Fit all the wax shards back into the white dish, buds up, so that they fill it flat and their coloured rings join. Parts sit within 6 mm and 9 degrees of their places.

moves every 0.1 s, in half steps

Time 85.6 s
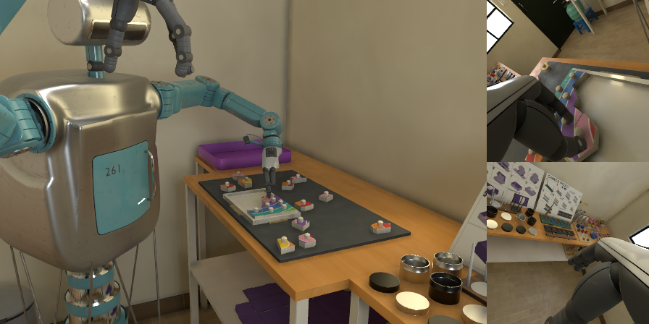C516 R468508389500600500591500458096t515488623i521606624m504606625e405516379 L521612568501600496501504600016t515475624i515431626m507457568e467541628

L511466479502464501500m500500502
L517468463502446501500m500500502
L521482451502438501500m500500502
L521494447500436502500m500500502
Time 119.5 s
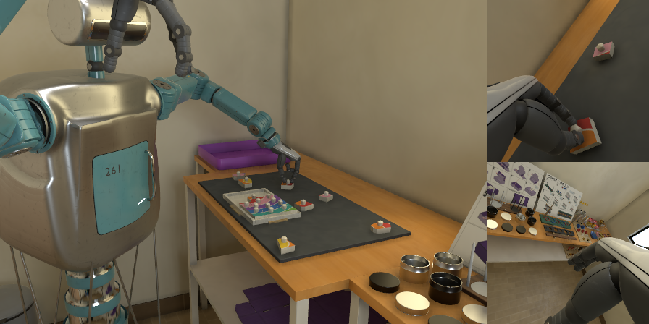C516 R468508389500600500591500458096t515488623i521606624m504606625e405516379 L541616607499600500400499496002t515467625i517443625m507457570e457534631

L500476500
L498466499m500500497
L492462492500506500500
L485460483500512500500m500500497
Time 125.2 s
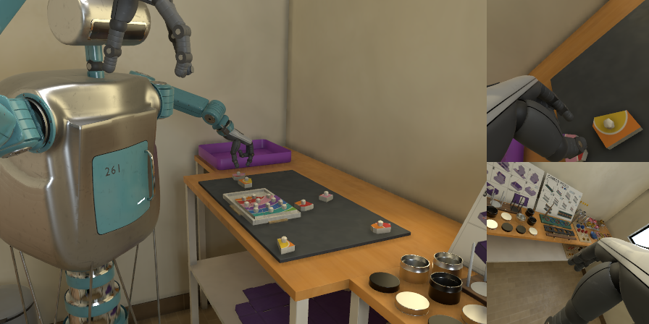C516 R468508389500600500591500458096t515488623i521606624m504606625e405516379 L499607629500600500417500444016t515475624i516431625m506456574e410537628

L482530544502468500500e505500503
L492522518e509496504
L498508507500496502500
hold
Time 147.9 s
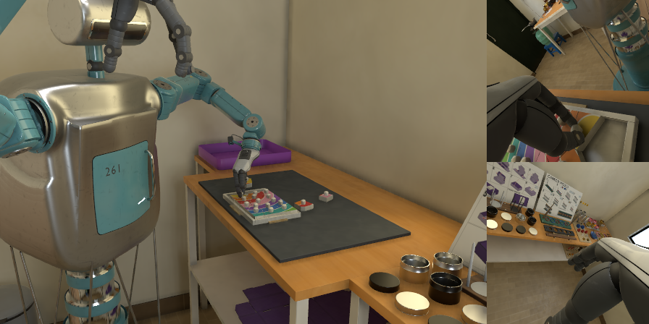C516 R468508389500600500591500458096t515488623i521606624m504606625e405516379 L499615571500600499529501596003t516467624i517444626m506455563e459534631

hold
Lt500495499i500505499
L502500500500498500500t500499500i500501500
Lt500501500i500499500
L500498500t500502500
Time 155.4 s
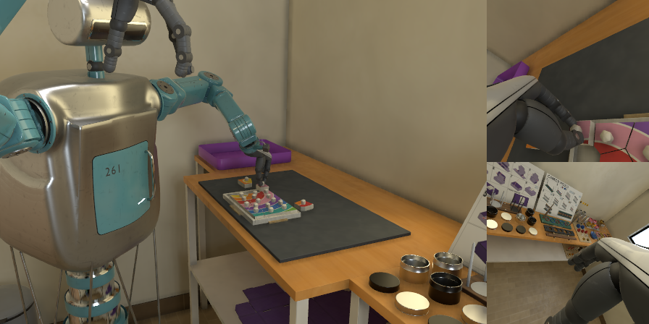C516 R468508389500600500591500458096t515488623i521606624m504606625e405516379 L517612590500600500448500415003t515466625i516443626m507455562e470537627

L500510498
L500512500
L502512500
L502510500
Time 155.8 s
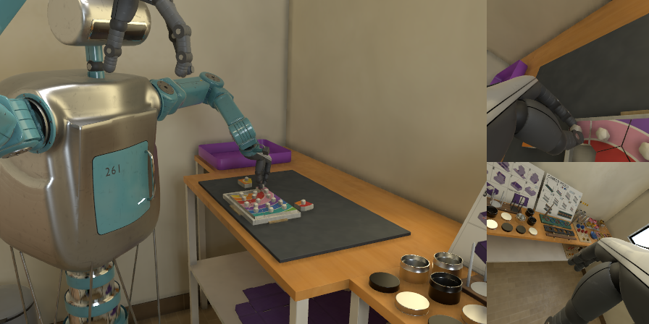C516 R468508389500600500591500458096t515488623i521606624m504606625e405516379 L517614589500600500448500415003t515466625i516443626m507455562e471538626

hold
hold
hold
Lt501495499i501505499
L500500500500502500500t500499500i500501500
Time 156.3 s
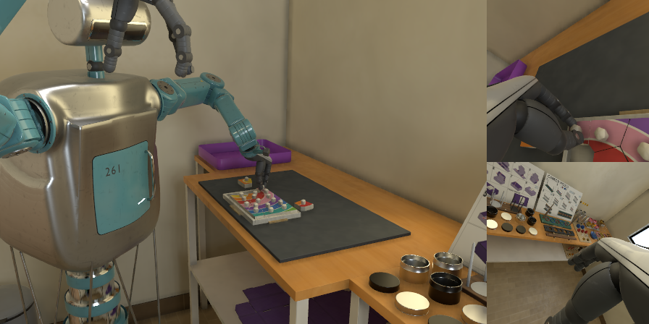C516 R468508389500600500591500458096t515488623i521606624m504606625e405516379 L517615589500600500448500415003t515466625i516442626m507455562e471539626

Lt500501500i500499500
Lt500502500i500499500
L500498502t500502500i500498500
L500496502t500502500i499497500
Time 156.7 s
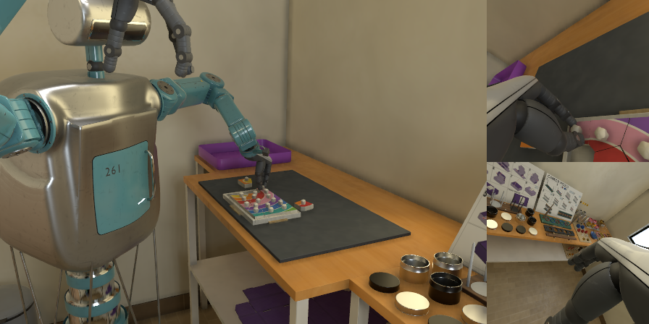C516 R468508389500600500591500458096t515488623i521606624m504606625e405516379 L517615589500600500447500415006t515469625i516441626m507455562e471538626

L500492500t500507499i499492499m500500502
L501486498i499491499m500502507
L508478492500508500500m500501505
L520470480500518500500t500502500i500497500m499501507
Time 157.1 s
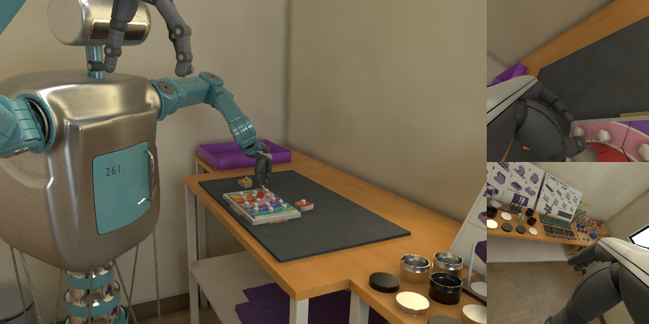C516 R468508389500600500591500458096t515488623i521606624m504606625e405516379 L518612589500600500446500416016t515475624i515432625m507456568e470538627

L542466456500542500500m499500505
L563470432500566502500m500500505
L581482413500584502500m500500502
L589494405498592500500m500500502
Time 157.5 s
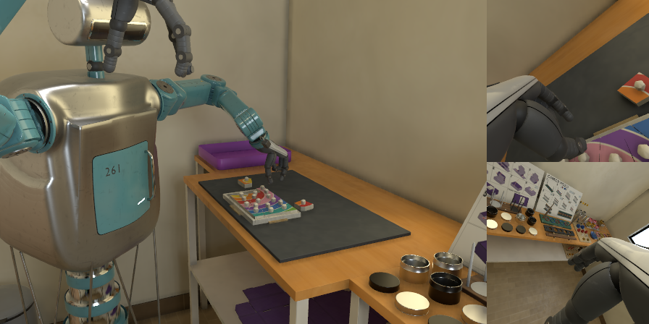C516 R468508389500600500591500458096t515488623i521606624m504606625e405516379 L530606576499600501416499446017t515476624i515431625m506457573e474540625

L586504410498588499500
L577514420500578498500
L553526443500556498500
L531532467498534499500
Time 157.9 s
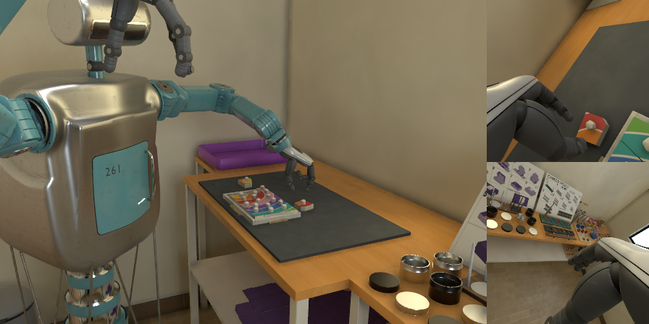C516 R468508389500600500591500458096t515488623i521606624m504606625e405516379 L545609560499600501400499498017t515476624i515431625m506457574e481546620

L513524486498516499500
hold
L500502498500500500500
hold
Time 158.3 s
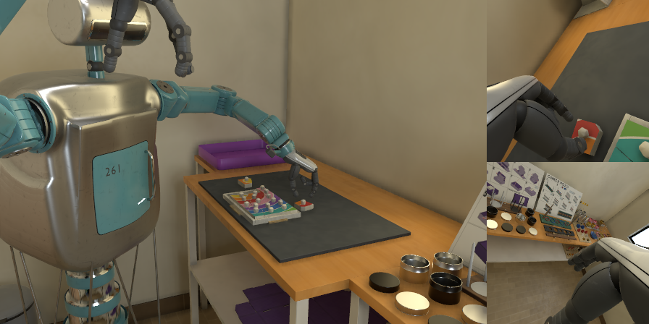C516 R468508389500600500591500458096t515488623i521606624m504606625e405516379 L547612558500600500400500505017t515476624i515431625m506457574e482548619

hold
L500514500t500495500i500505500
L500526500
L500526500i500505500
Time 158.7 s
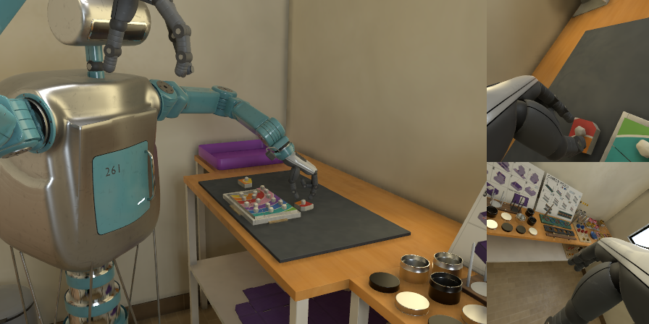C516 R468508389500600500591500458096t515488623i521606624m504606625e405516379 L547614558500600500400500505012t515472624i515434625m506457574e483549619

L500516500t500496500i500505500
Lt500496500i500505500
Li500506500
Lt500496500i501506500
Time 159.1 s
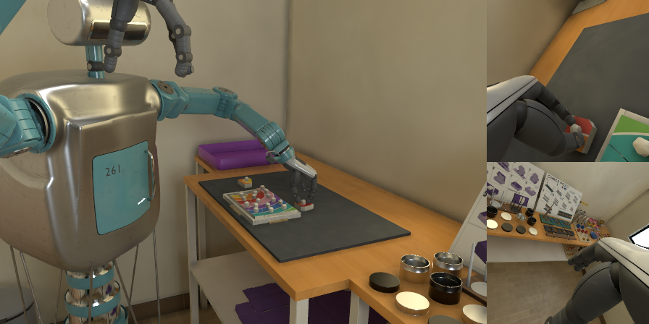C516 R468508389500600500591500458096t515488623i521606624m504606625e405516379 L547616558500600500400500504005t515468624i515440626m506457574e483549619

Lt500496500i501506500
Lt500499500i500503499
Lt501496498i501506497m500500499
Lt501492497i502508496m500500497
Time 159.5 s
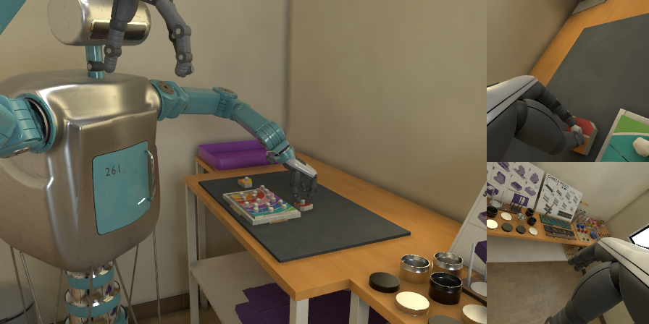C516 R468508389500600500591500458096t515488623i521606624m504606625e405516379 L547616558500600500400500504003t515468625i516443626m506457574e483549619

Li501507498
L500494500m500500497
L500488500m500500497
L500476500i501508497m500500497
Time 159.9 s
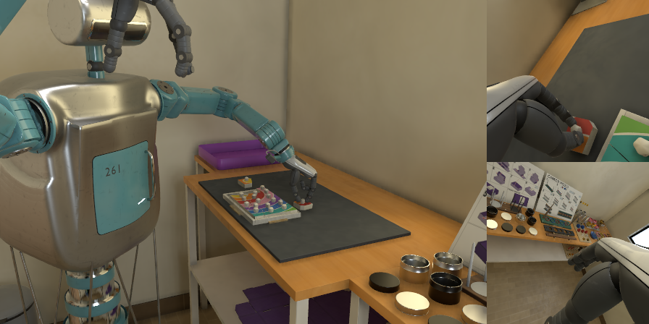C516 R468508389500600500591500458096t515488623i521606624m504606625e405516379 L547615558500600500400500504002t515467624i516443626m506456570e483549619

L498466500
L493460506500492500500m500500497
L483460513500482500500
L460462529500460500500
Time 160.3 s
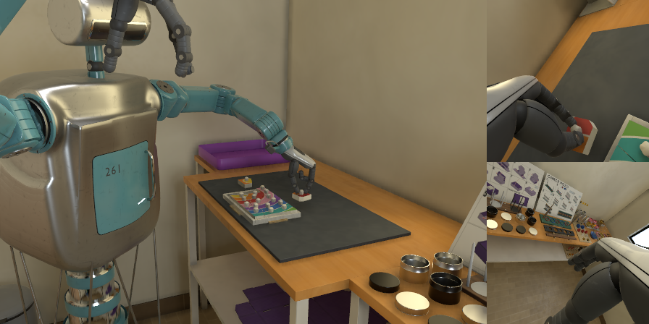C516 R468508389500600500591500458096t515488623i521606624m504606625e405516379 L545608559500600500400500498002t515467624i516443625m506456567e481546620

L439468543500438500500i501507498m500500497
L423482555500422500500
L415494561500414502500
L410500567500408502500m500499498
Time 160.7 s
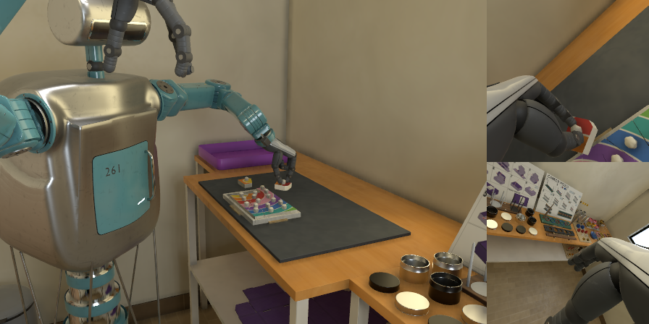C516 R468508389500600500591500458096t515488623i521606624m504606625e405516379 L530603570500600499414500449002t515467624i516443625m506456564e477543623

L409502565502408501500
L417504561502416501500
L427508552502426501500
L448516538500448502500
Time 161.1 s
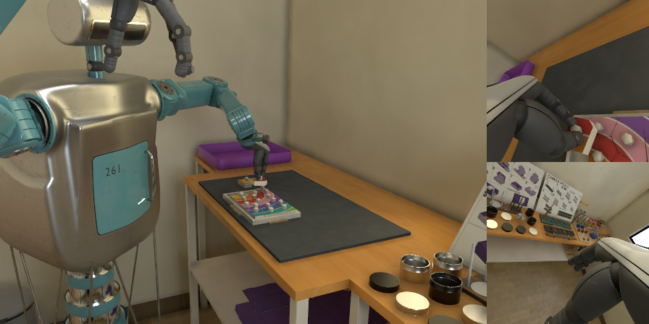C516 R468508389500600500591500458096t515488623i521606624m504606625e405516379 L515604581500600500452500412003t515467624i516443625m507455563e475540624

L469522523500468502500
L486528510
L497526503
L500516500
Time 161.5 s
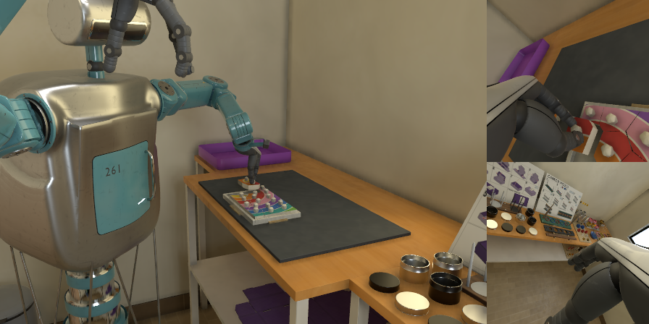C516 R468508389500600500591500458096t515488623i521606624m504606625e405516379 L509609585500600500471500404003t515467624i516443625m507455563e475541624

hold
L500502500
hold
hold
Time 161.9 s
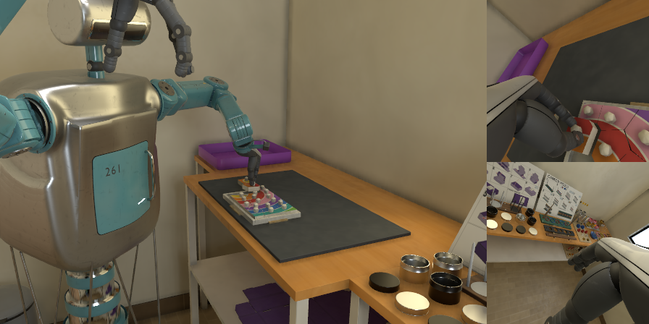C516 R468508389500600500591500458096t515488623i521606624m504606625e405516379 L509610585500600500471500404003t515467624i516443625m507455563e475541624

L500502500502500500500
L500504498503504497500
L500508498503504497500
L500508500
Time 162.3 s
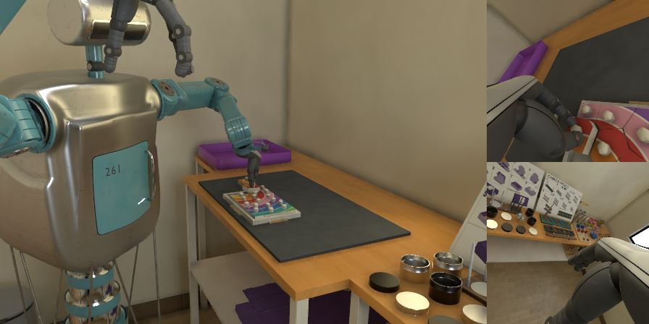C516 R468508389500600500591500458096t515488623i521606624m504606625e405516379 L509611585501600502469502405003t515467624i516443625m507455563e475542624

L500508500
L502508500
L502510500
L502510500
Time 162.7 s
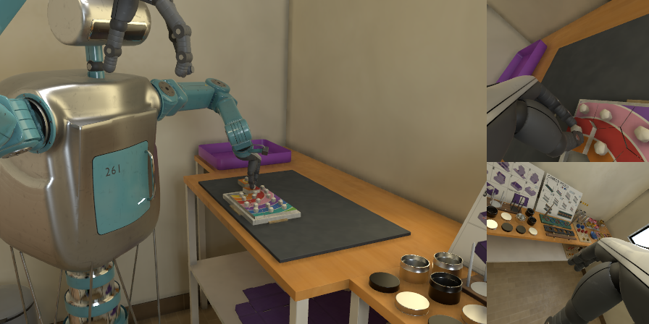C516 R468508389500600500591500458096t515488623i521606624m504606625e405516379 L509613585501600502469502405003t515467624i516443625m507455563e476543624

L500512500
L500512500
L500510500
L500504498500502500500
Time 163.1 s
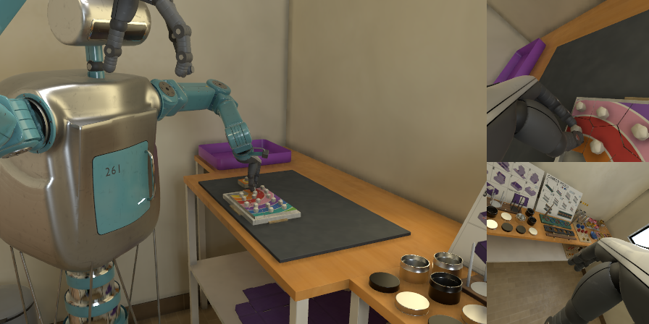C516 R468508389500600500591500458096t515488623i521606624m504606625e405516379 L509615585501600502469502405003t515467624i516443625m507455563e476544623

hold
L500500500
hold
Lt500494499i501506498
Lt500498499i500502499
L500500500500502500500t500501500i500499500
Lt500501500i500499500
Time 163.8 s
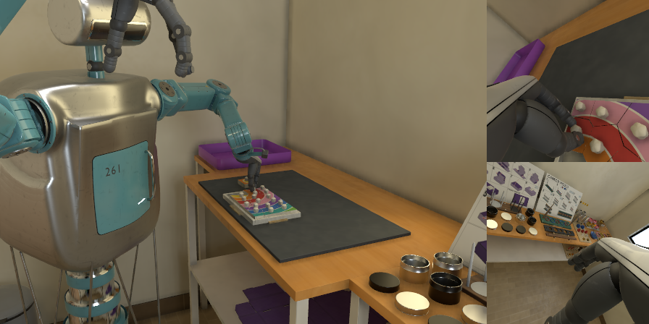C516 R468508389500600500591500458096t515488623i521606624m504606625e405516379 L509615585501600502468502405004t515468624i516442625m507455563e476544623

Lt500502500i500498500
L500498500t500502500i499498500
Lt500505500i499494500m500500501
L500492500t500507500i499491500m500501505
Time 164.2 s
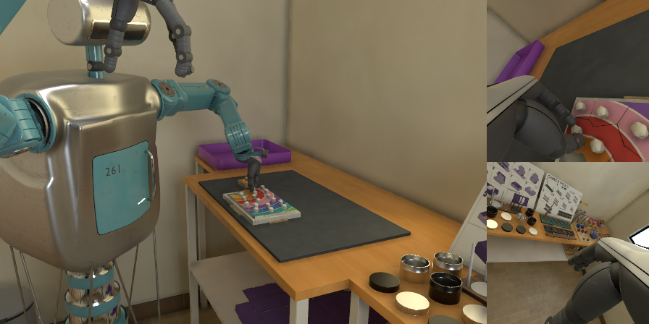C516 R468508389500600500591500458096t515488623i521606624m504606625e405516379 L509615585501600502467502406008t515471624i515439626m507455563e476544623

L500486502t500504500m500501504
L504478509500502500500t500502500m500501507
L507472521500506500500i500498500m500500504
L512466546500518502500m500499504
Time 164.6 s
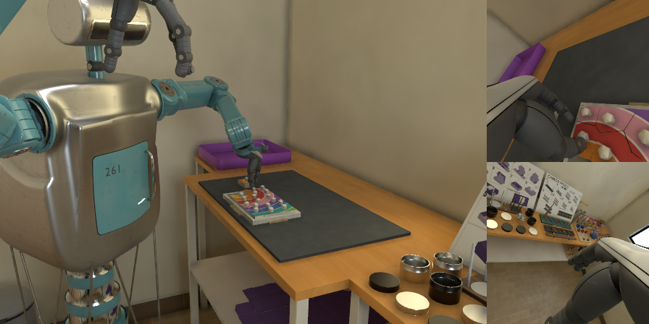C516 R468508389500600500591500458096t515488623i521606624m504606625e405516379 L510611586501600502466502406016t515475624i515431626m507457569e474540625

L512466571500530502500m500500502
L505478592498538500500m500500502
L491492600498544500500m500500502
L475504595498544500500m500500502e394408496
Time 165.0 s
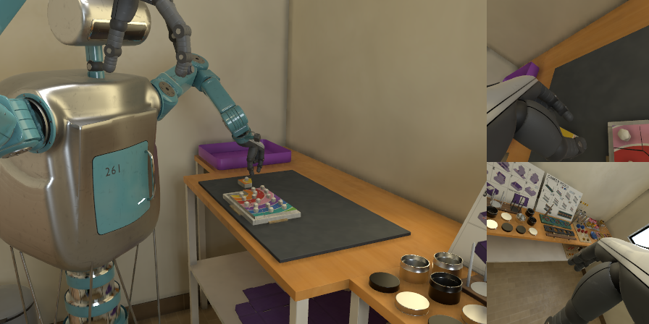C516 R468508389500600500591500458096t515488623i521606624m504606625e405516379 L511606604500600501443501418016t515475624i515431626m507456572e455519629

L466512583498538500500e411434490
L469522557498526500500
L477530533498516500500
L489524513500508500500
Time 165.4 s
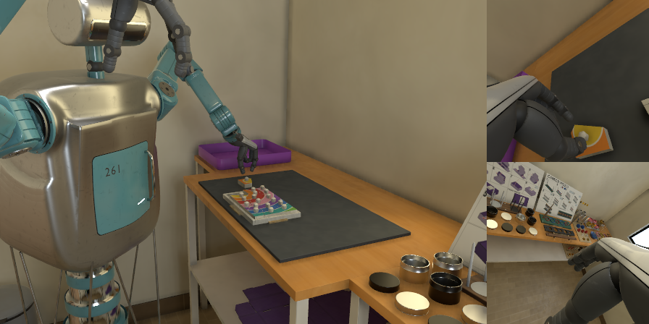C516 R468508389500600500591500458096t515488623i521606624m504606625e405516379 L504610617500600500427500432016t515475624i515431626m507457574e442511628

hold
hold
hold
L500500500
L500502500t500499500i500503500
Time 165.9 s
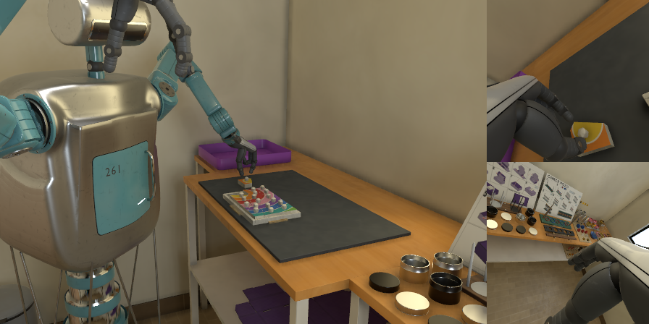C516 R468508389500600500591500458096t515488623i521606624m504606625e405516379 L504612618500600501426500432016t515475624i515431626m507457574e442511628

L500512500498500500500t500496500i500506500
L500524500
L500526500t500496501i500506500
L502518500t500497500i501506500
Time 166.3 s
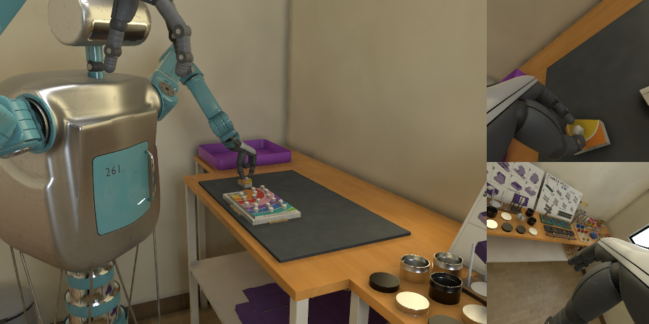C516 R468508389500600500591500458096t515488623i521606624m504606625e405516379 L504615618499600500426499433010t515471624i515437626m507457574e444514629

L500510500t500496500i501506500
Lt500495500i501506500
L500500500i501506500
Lt500499499i500503499
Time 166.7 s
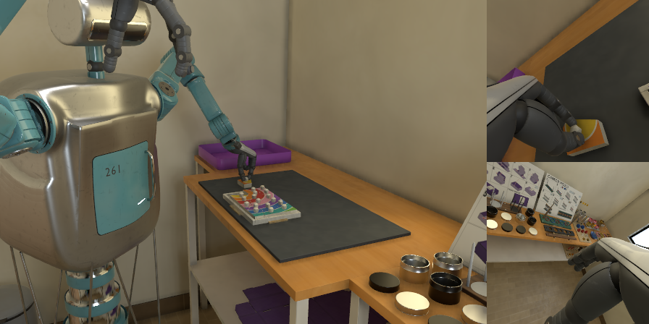C516 R468508389500600500591500458096t515488623i521606624m504606625e405516379 L504617618500600500426500432004t515468625i516442626m507456574e445515629

Lt501495498i501506497m500500499
Lt501492497i501508496m500500497
hold
Li501507498m500500497
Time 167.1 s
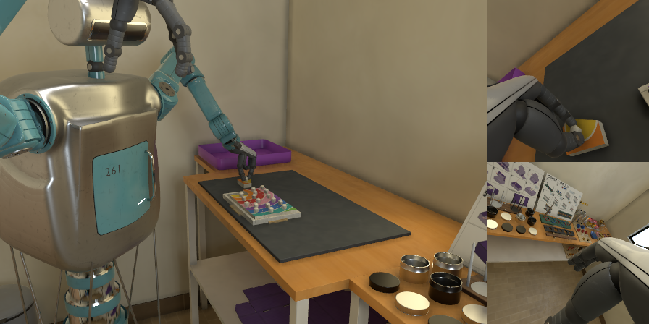C516 R468508389500600500591500458096t515488623i521606624m504606625e405516379 L504617618499600500426499432003t515468624i516444625m507456571e445515629

L500494500m500500497
L500488500m500500497
L500476500
L500468500m500500497
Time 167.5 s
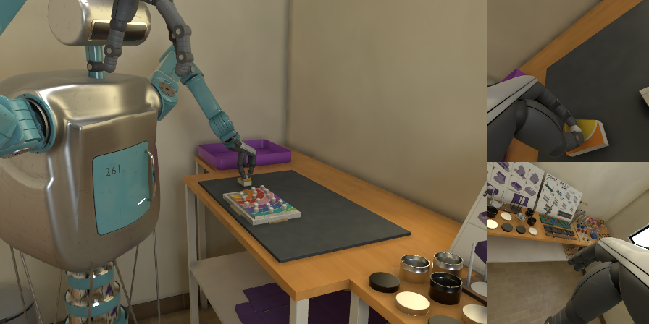C516 R468508389500600500591500458096t515488623i521606624m504606625e405516379 L504614618500600500426500432002t515467624i516443625m507456568e443513628

L504462493500508500500
L511460485500518500500
L520462466500538500500m500500497
L527468445500556500500
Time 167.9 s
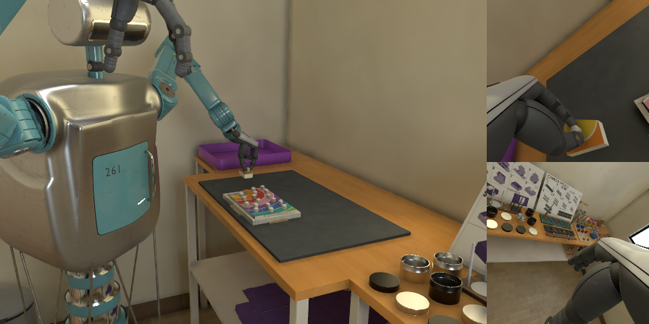C516 R468508389500600500591500458096t515488623i521606624m504606625e405516379 L506606614499600500418500443003t515467624i516443625m507456565e440507626

L526480431500574500500
L520492425498584499500m500499499
L505498424498588499500
L491500426498590500500
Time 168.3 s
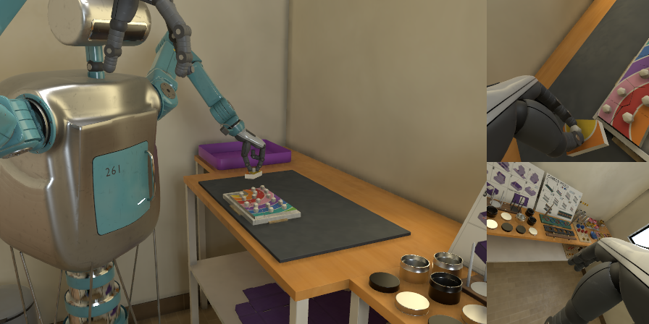C516 R468508389500600500591500458096t515488623i521606624m504606625e405516379 L510603599500600500400500497003t515467624i516443625m507455563e442503624

L476500430500590500500
L464502433500588500500
L453504440498582500500
L448508449498572500500
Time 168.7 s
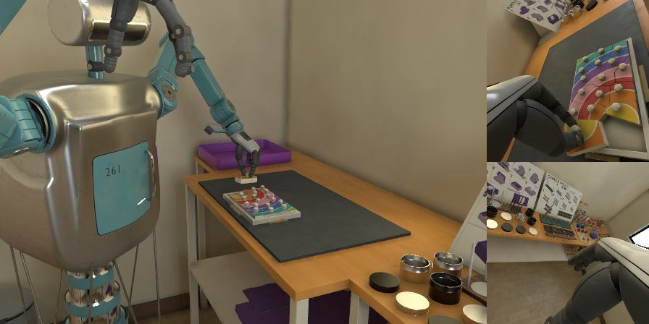C516 R468508389500600500591500458096t515488623i521606624m504606625e405516379 L503604585500600500418500557003t515467624i516443625m507455563e446499621

L458514465498552500500
L472522478498532500500
L485526491
L495526497500504500500
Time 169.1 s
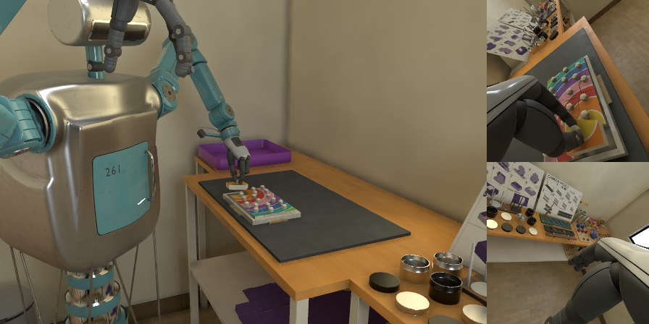C516 R468508389500600500591500458096t515488623i521606624m504606625e405516379 L497607580500600500436500577003t515467624i516443625m507455563e448502622

L500516500
L500506500
hold
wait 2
L502502500
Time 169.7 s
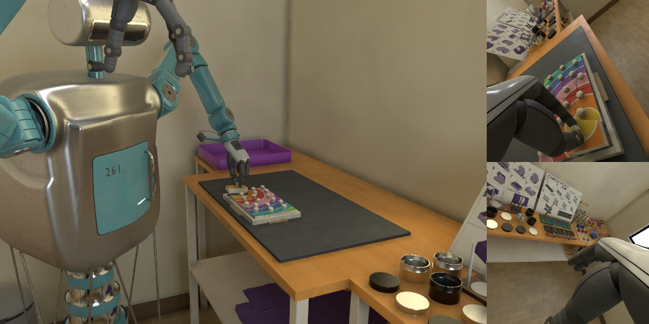C516 R468508389500600500591500458096t515488623i521606624m504606625e405516379 L497610580500600500436500577003t515467624i516443625m507455563e449504623

L501504498500498500500
L501506498
L500506500
L500508500
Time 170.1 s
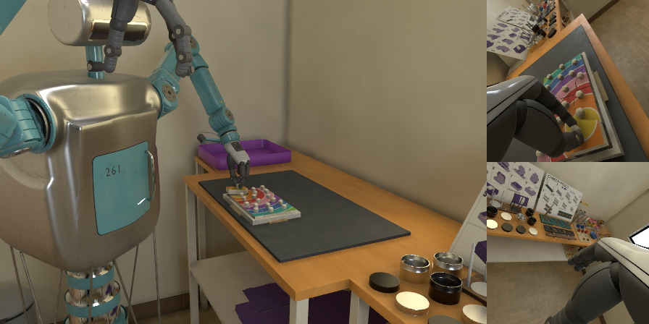C516 R468508389500600500591500458096t515488623i521606624m504606625e405516379 L497611579500600500436500577003t515467624i516443625m507455563e449505624

L502508500
L503510497
L502510500
L500512500
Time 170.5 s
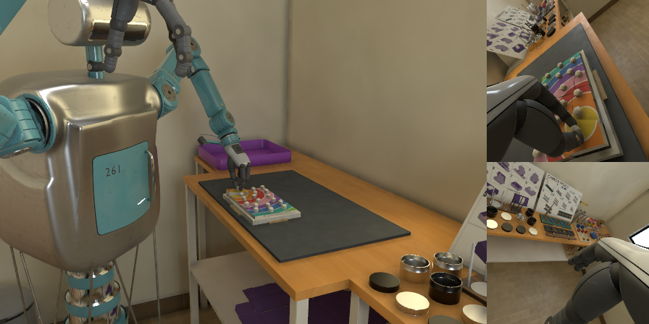C516 R468508389500600500591500458096t515488623i521606624m504606625e405516379 L497613579500600500436500577003t515467624i516443625m507455563e450507625

L500512500
L502510500
hold
L500502500
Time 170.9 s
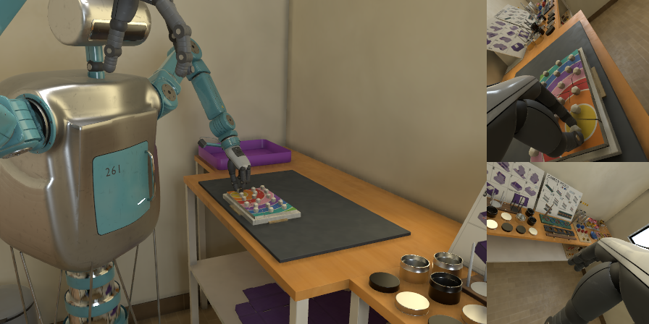C516 R468508389500600500591500458096t515488623i521606624m504606625e405516379 L497615579500600500436500576003t515467624i516443625m507455563e451509626

hold
hold
Lt500494499i501507498
L500498500500502498500t500498499i500503499
Lt500501500i500499500
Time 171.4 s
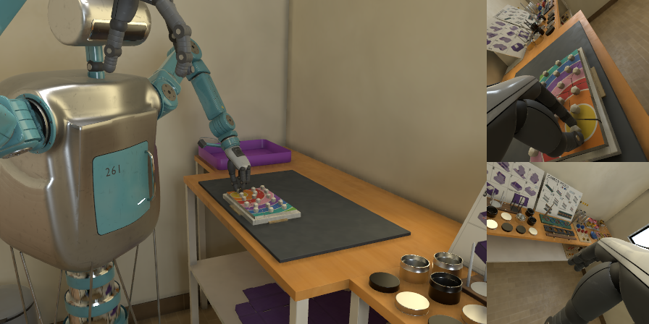C516 R468508389500600500591500458096t515488623i521606624m504606625e405516379 L497615579501600500436501577004t515468624i516443625m507455563e451509626

hold
Lt501501500i500498500
L500498500t500502500i499498500
L500492500t500504500i499495500m500500501
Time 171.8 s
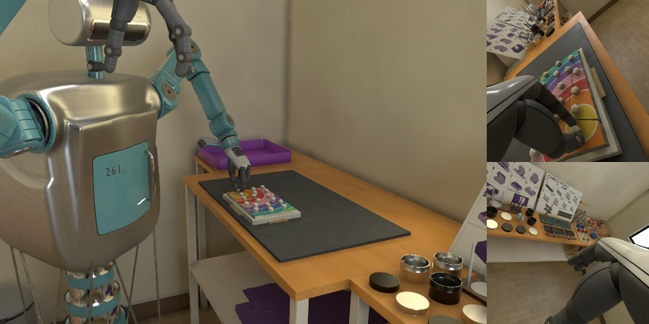C516 R468508389500600500591500458096t515488623i521606624m504606625e405516379 L497615579501600500436501577006t515470624i516441626m507455563e451509626

L500486500t500507500i500490500m500499503
L500476500t500505500i500491500m500502507
L500466500500498500500t500502500m499501504
L505448503m499502505
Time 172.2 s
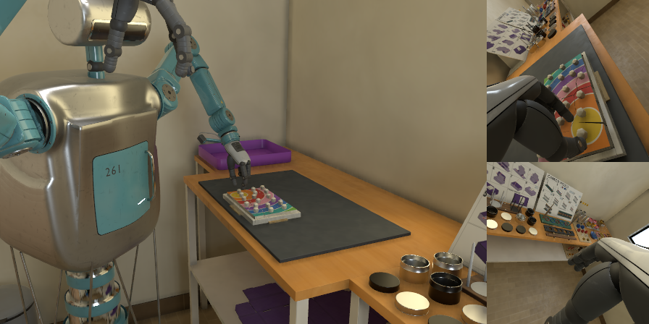C516 R468508389500600500591500458096t515488623i521606624m504606625e405516379 L497610579501600500436501577016t515475624i516432626m507456569e449504624

L512428507m500501504
L529404515500500502500
L543394522m500500502e482420437
L549412522m500499502e492448453
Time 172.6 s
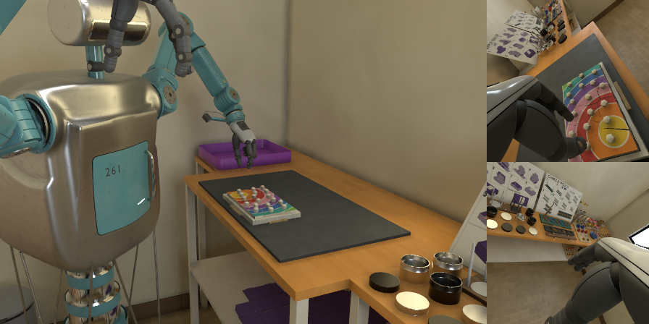C516 R468508389500600500591500458096t515488623i521606624m504606625e405516379 L503591582500600500436500576016t515475624i516431626m507457573e446488612

L547442523e506474474
L536472520e512490491
L522490513e510500499
Le504502501
